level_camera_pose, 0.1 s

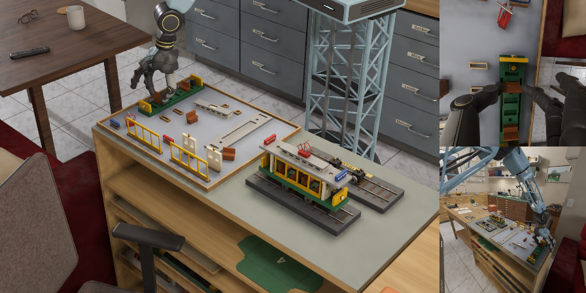R -230 1039 1810, -19 98 -2, -71 -12 69, 32, tips 0 -29 175, 30 94 176, 0 26 177, -30 94 176. Camera 1957, -1 57 82, 100 2 0
R442760703481598498429488569032t500500500i500500500m500500500r500500500

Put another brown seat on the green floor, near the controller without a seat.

R443761702487599501428490569018t500513496m500479493
